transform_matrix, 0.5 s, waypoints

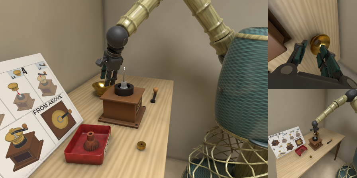R 752 26 113, 27 -33 -90, 55 -71 43, 42. Camera 559 778 388, 8 -92 -39, -99 -10 3
matrix: 0.788 0.551 0.274 0.752 0.615 -0.715 -0.333 0.026 0.012 0.431 -0.902 0.113; gripper: 0.042

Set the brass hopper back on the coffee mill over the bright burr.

matrix: 0.782 0.557 0.279 0.759 0.623 -0.703 -0.344 0.017 0.004 0.442 -0.897 0.091
